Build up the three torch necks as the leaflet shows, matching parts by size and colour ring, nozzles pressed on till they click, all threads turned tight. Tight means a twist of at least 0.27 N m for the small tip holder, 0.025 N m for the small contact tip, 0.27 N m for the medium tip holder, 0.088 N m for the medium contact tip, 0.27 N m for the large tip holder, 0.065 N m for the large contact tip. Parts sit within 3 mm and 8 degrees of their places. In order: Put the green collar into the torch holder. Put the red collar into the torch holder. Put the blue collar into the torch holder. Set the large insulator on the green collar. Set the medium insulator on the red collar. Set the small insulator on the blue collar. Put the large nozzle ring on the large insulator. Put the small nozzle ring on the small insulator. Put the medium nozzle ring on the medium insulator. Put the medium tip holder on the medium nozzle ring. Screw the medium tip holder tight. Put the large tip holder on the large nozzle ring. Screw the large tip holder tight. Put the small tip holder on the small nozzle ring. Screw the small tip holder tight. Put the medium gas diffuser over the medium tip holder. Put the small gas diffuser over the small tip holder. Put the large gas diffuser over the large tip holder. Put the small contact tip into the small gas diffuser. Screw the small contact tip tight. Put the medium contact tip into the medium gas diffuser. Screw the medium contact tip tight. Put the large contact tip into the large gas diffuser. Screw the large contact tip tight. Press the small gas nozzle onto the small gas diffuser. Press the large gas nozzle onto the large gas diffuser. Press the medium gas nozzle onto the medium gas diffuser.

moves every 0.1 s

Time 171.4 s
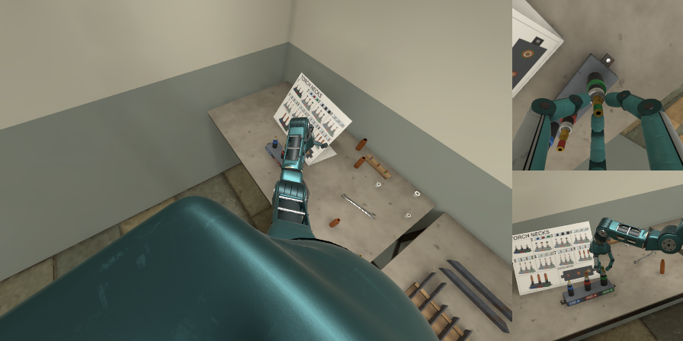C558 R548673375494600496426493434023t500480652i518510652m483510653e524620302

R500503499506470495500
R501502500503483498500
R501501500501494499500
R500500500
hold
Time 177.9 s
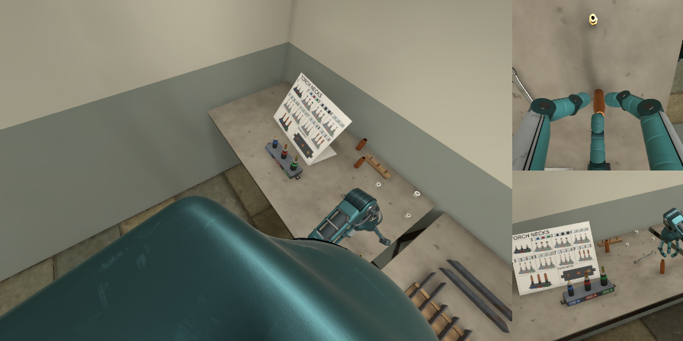C558 R590677296499600501400499506025t500480652i517510652m482511652e527645256

R524514456499507499500
R523518457500506500500
R521521461500506500500
R515520472
R508517485499503499500
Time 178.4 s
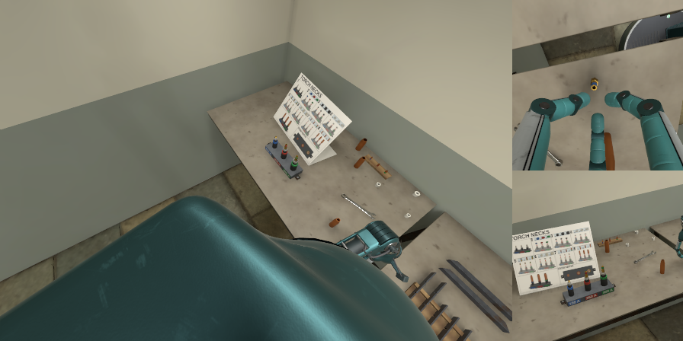C558 R603688273499600501402499518025t500480652i517510652m482511652e527645249

R503511494
hold
hold
hold
hold
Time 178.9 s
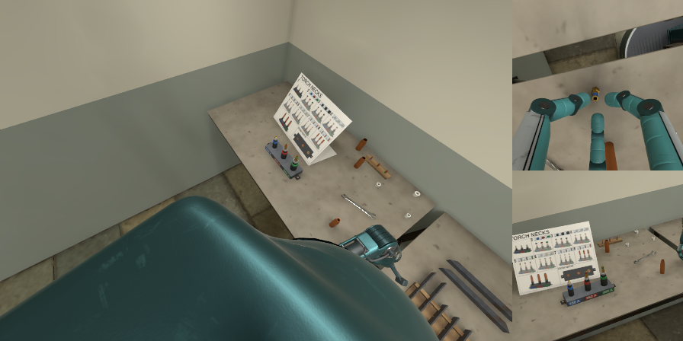C558 R604691271499600500402500520025t500480652i517510652m482511652e527645249

hold
R501500500
hold
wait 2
R501508501500499500500
R502517501t500503500i498499500m502499500
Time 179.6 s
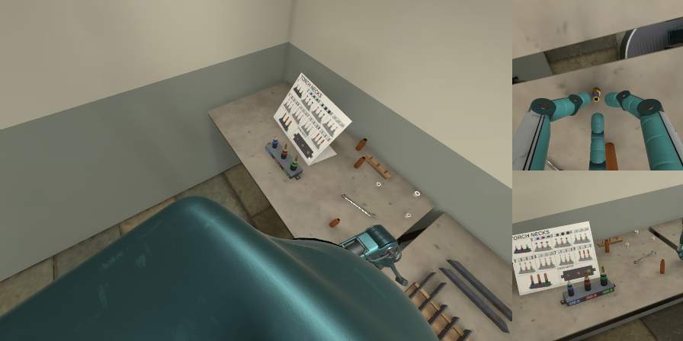C558 R604692271500600500402500519025t500480652i517510652m482511652e527645249

R501518501t500505500i496498500m504498500
R501513500t500505500
R500507500501500499500t500505500i496498500m504498500
Rt500505500i496498500m504498500
Rt500505500i496498500m504498500
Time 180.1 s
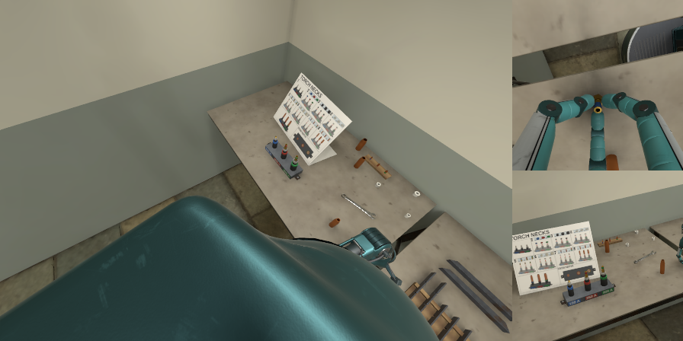C558 R604698271500600500402500519013t500487653i513507652m486508653e526646248

Rt500505500i496498500m504497500
R500498500t500505500i496497500m504497500
R499491501t500501499i499499499m501499499
R495483503500498500500t500504497i494497496m505497496
R481479509500493500500t500507496i490495494m510495494
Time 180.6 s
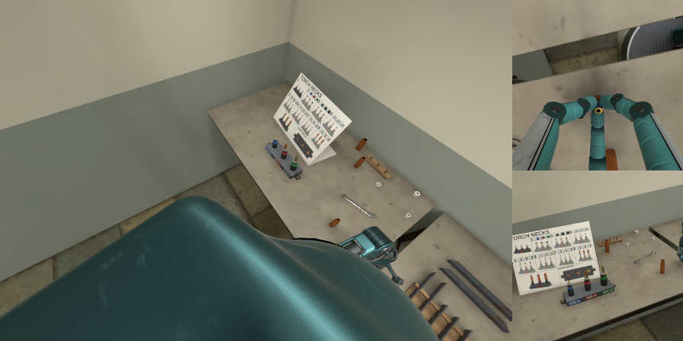C558 R603694272500600501402500518007t500490652i510506652m489507652e526646248

R466481516500488501500t500509495i489494493m511493493
R456486520500485501500t500508496i490494494m511494494
R453491522500483500500
R454494526500483500500
R458495529500482501500
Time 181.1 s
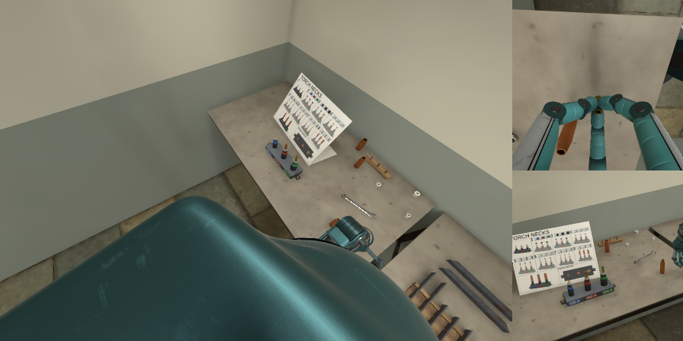C558 R582687283501600500400501491004t500491652i509505651m489506652e513648243

R463496532500482501500
R466496534500482501500
R469496536501482501500
R472496537501481501500
R475495539501481501500
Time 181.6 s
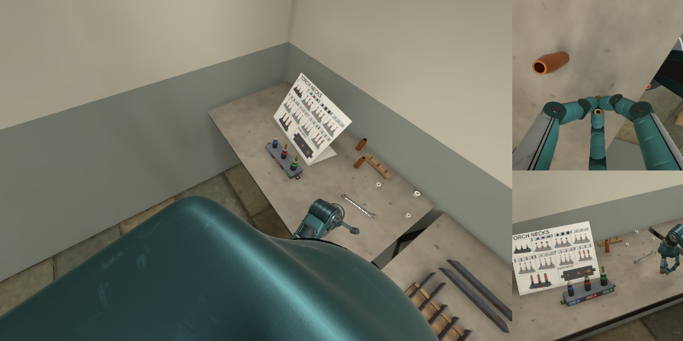C558 R564684301501600500410500457004t500491652i509505651m489506652e511648243

R477495538501483501500
R482497530500487501500
R489497521500491500500
R495498511501495500500
hold
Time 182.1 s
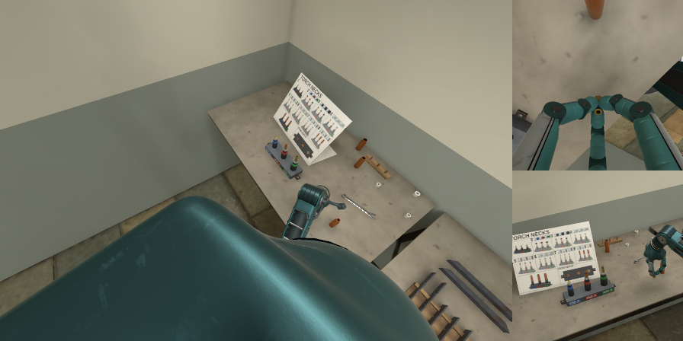C558 R556683315501600500421500439004t500491652i509505651m489506652e513647249

hold
R500500499500500501500
hold
hold
hold
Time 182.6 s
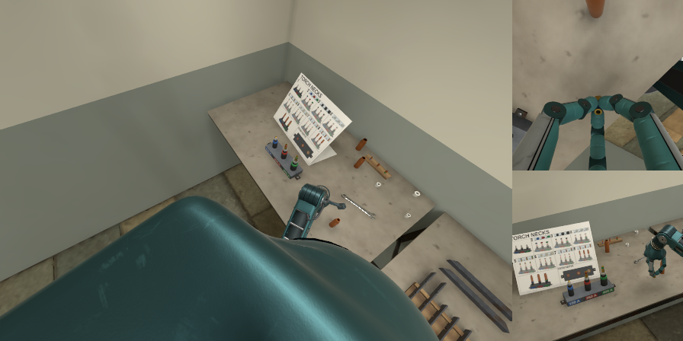C558 R555683315499600500421500439004t500491652i509505651m489506652e513647249

B508500500
Ri491496495 B521500500
B535500500
B547500500
Ri490496495 B555500500
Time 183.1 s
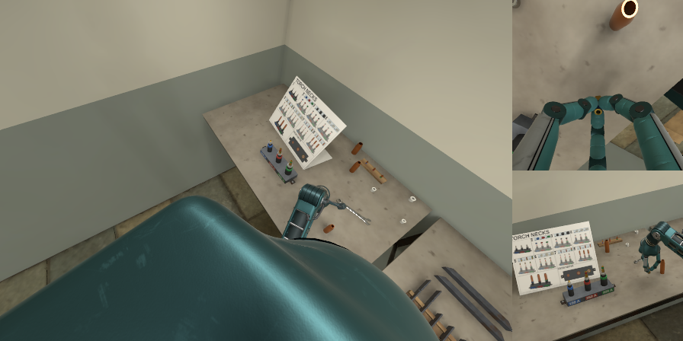C558 R556682316500600501421501439004t500491652i509505651m489506652e517647252

B559500500
Ri490496495 B559500500
Ri490496495 B555500500
Ri490496495 B547500501
Ri490496495 B536500501
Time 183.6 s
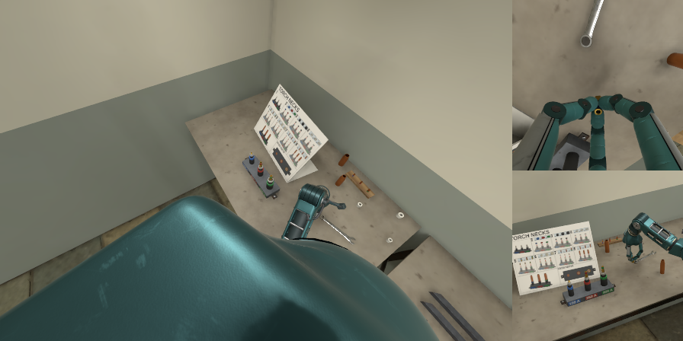C559 R555683315499600500421500439004t500491652i509505652m489506652e513647248

Ri490496495 B522500500
Ri490496495
Ri490496495
Ri490496495m511493493
Ri490496495
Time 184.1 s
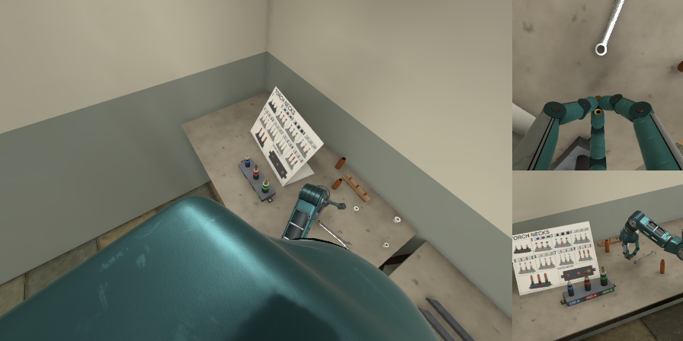C558 R556682315500600500421500439004t500491652i509505652m489506652e514647249

Ri490496495
Ri490496495m511493494
Ri490496495
Ri490496495
Ri490496495
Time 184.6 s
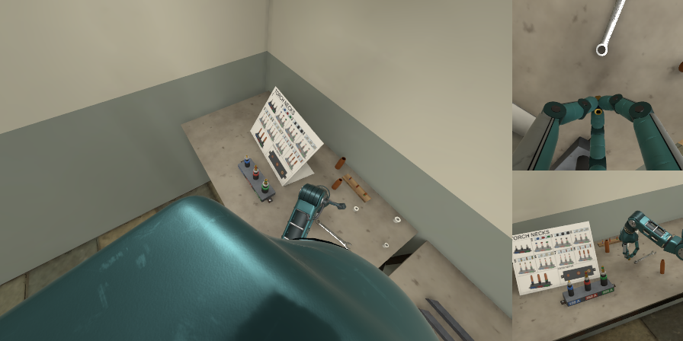C558 R555683315499600500421500439004t500491652i509505652m489506652e513647249

Ri490497495
R500498502i490497495
R497491506500498500500i490497495
R492483513500496500500i490497495
R484480525500492500500i490497495
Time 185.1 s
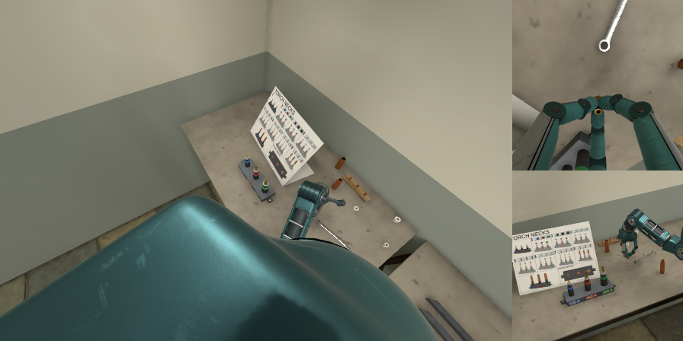C558 R553679318500600500423500436004t500491652i509505652m489506652e514647251

R478481536500488500500i490497495
R475485542500486501500i490497495
R474488544500486501500i490497495
R472489543500486501500i490497495
R469490541500486501500i490497495
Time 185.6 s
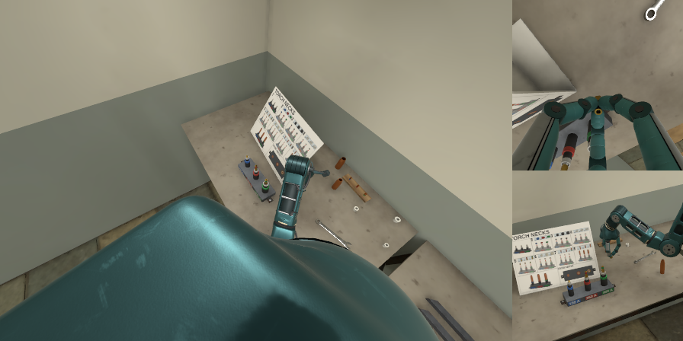C558 R540671339499600500441499419004t500491652i509505652m489506652e516643268

R466490539501486500500i490497495
R464490537501486500500i490497495m512493493
R463490535501487501500i490497495
R461490534500487501500i490497495
R460491531500487500500i490497495
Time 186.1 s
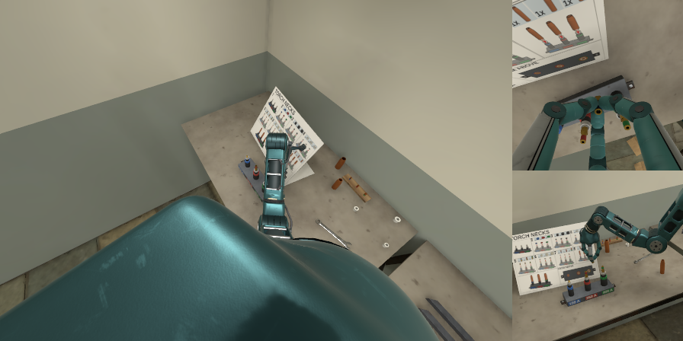C558 R521666360499600499463499407004t500491652i509505652m489506652e512636284

R458491529501488501500i490497495
R457492528501488501500i490497495
R457493528501488501500i490497495
R457497527501488500500i490497495
R461502524500489500500i490497495
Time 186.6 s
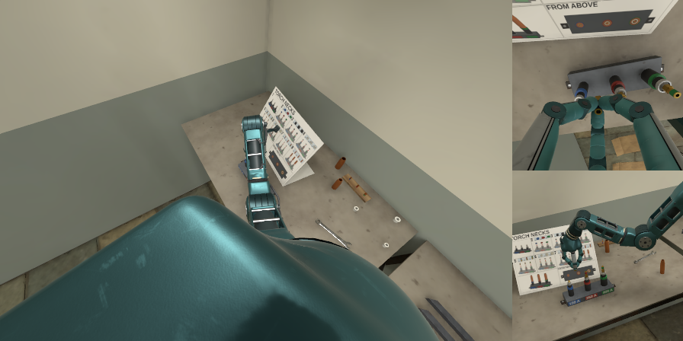C558 R497662375499600499486499401004t500491652i509505652m489506652e503627297

R473508517500493501500i490497495
R486510510501496501500i490497495
R495507503i490497495
Ri490497495
R501500499i490497495
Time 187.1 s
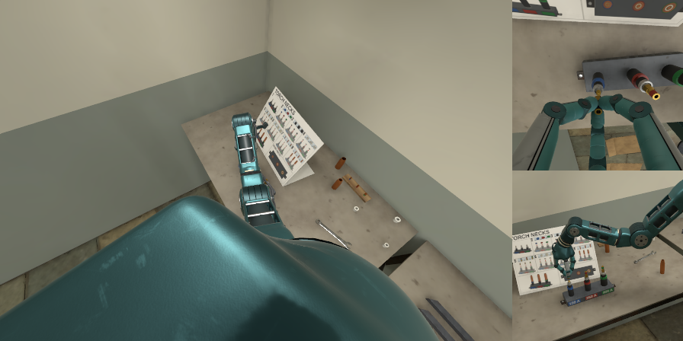C558 R489666380498600499493499400004t500491652i509505652m489506652e499623300

Ri490497495
R501502500i490497495
R501506500t499507497i490497495
R501509500t499507497i490497495
R501509500t499507496i490497495
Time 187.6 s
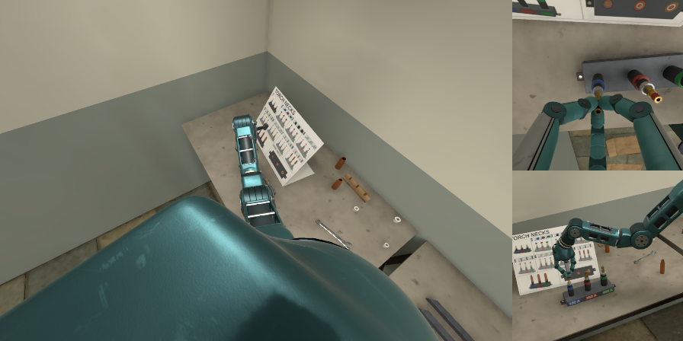C558 R490667380498600499493499400004t500491652i509505652m489506652e500624299

R500507500t499507496i490497495
R500506500t499507496i490498495
R500505500i490498495
Ri490498495
Rt499507497i490498496
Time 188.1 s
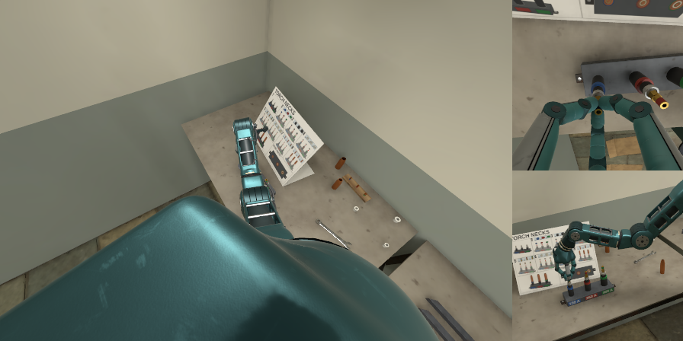C558 R490671381498600499493499400004t500492652i509505652m489506652e500624299

Rt499506497i490498496
Rt499507497i490498496
R501500500500502500500t499507496i490498495m511493493
R501500500498509500500t499507496i490498495m511493493
R500501500496518500500t499507496i490498495m511493493
R500501501494530501500t499506497i491498496
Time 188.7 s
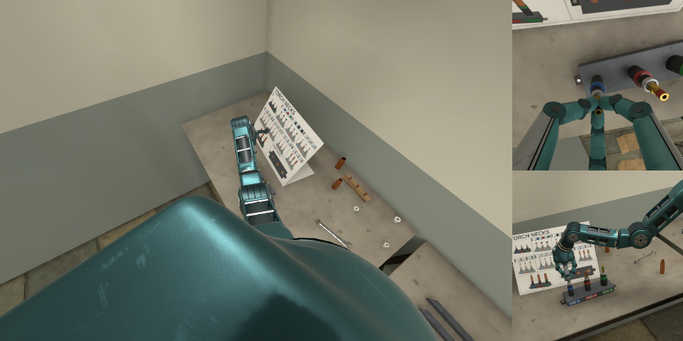C558 R490671380497600496474495404004t500491652i509505652m489506652e499622301

R501500501492540503500t499506497i491498496m511493494
R501500500491548505500t499506497i490498496m511493494
R501501500491553507500t499506497i490498495m511493493
R501501499493555508500t499506497i490498495m513492493
R501500498496556507500t499506497i490498495m512492493
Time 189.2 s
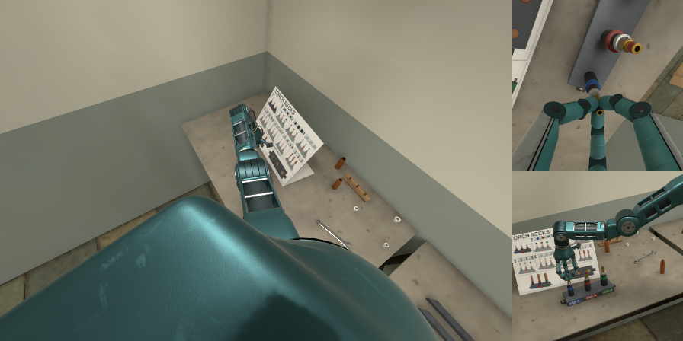C558 R490671380478597493409477466005t500492651i509505652m489506652e497608312

R500500498498556504500t499506497i490498495m511493493
R499500499499556502500t499506497i490498495m512493493
R498500499500556501500t499506498i489498495m512492493
R498500499500556500500t499506498i489498495
R498500500500556500500t499506497i489497495
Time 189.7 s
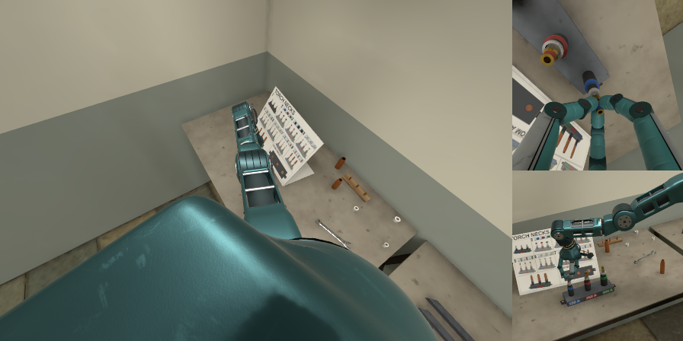C558 R490671380481597517426474562005t500492652i510506652m489506652e498602316

R498500501500555501500t499506497i489497495
R498500501500555501500t499506497i489497495
R498500502500556501500t499506497i489497494
R498500502501557501500t499506497i489497494
R499500503501556501500t499506497i489497494
